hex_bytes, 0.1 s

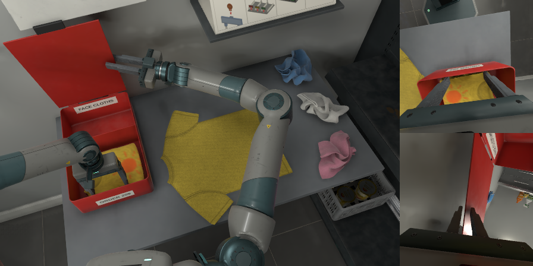R -352 809 839, -97 -9 21, -22 15 -96, 24. L -364 1024 466, 0 100 -1, -96 0 -29, 103. Base. Camera 1126, -5 83 55, 100 6 0

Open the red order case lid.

800800800800800800CFF7F37F37FF800800800324800800800
